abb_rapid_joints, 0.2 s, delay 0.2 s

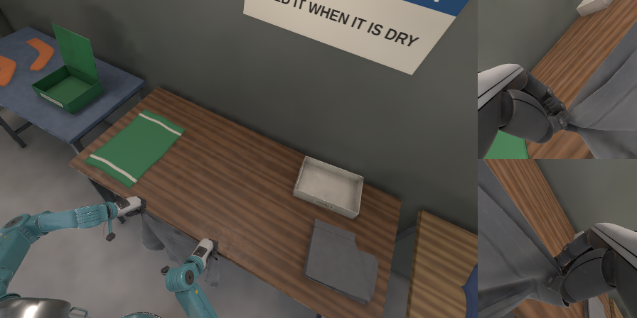R joints 44 24 -40 126 5 -104 31, 509 -163 158, 23 -23 -95, 97 14 20, 0, tips 17 45 122, 22 58 126, 3 55 124. L joints 49 44 -42 127 32 -81 44, 508 166 158, 20 -6 -98, -95 24 -21, 0, tips 13 -48 121, 21 -49 123, 6 -57 126. Torso joints 297. Base. Camera 277 -299 1166, 54 20 -81, 47 -88 10
T_ROB_R: MoveAbsJ [44.2,23.9,-39.6,126.1,4.7,-103.9,30.7], vmax, fine, tool0;
T_ROB_R: g_MoveTo 0.0;
T_ROB_R: Set_thumb [17.0,45.1,122.1];
T_ROB_R: Set_index [21.6,57.7,125.9];
T_ROB_R: Set_middle [3.0,54.5,124.3];
T_ROB_L: MoveAbsJ [49.1,43.6,-42.5,127.1,32.1,-80.9,43.8], vmax, fine, tool0;
T_ROB_L: g_MoveTo 0.0;
T_ROB_L: Set_thumb [13.1,-47.7,121.1];
T_ROB_L: Set_index [21.2,-49.0,122.9];
T_ROB_L: Set_middle [6.2,-56.9,126.0];
Set_torso [296.7];
Set_base [0.0,0.0,0.0];

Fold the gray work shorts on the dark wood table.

T_ROB_R: MoveAbsJ [43.6,22.6,-37.8,126.9,3.7,-104.9,28.5], vmax, fine, tool0;
T_ROB_R: Set_thumb [20.4,75.7,104.1];
T_ROB_R: Set_index [19.3,31.6,112.3];
T_ROB_R: Set_middle [4.5,43.7,118.7];
T_ROB_L: MoveAbsJ [48.6,42.6,-40.4,127.8,32.2,-82.9,42.3], vmax, fine, tool0;
T_ROB_L: Set_thumb [20.3,-75.8,104.0];
T_ROB_L: Set_index [19.5,-31.7,113.0];
T_ROB_L: Set_middle [5.2,-41.6,117.8];
Set_torso [287.7];
Set_base [0.1,0.0,0.0];
